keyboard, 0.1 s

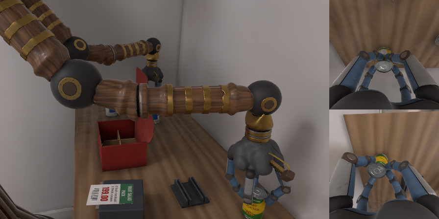R 262 456 550, 10 99 3, -89 8 46, 44, tips 0 -46 178, 17 1 177, 2 17 177, -49 0 178. L -58 455 1320, -3 99 11, -46 8 -89, 45, tips 0 16 177, 16 1 177, 1 -48 178, -47 1 178. Base. Camera 532, 2 37 93, 100 -6 0

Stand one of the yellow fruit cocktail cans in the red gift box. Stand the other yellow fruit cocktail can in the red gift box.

R> r5 x15 index 1 -1 0 middle -1 0 0 L> r4 x15
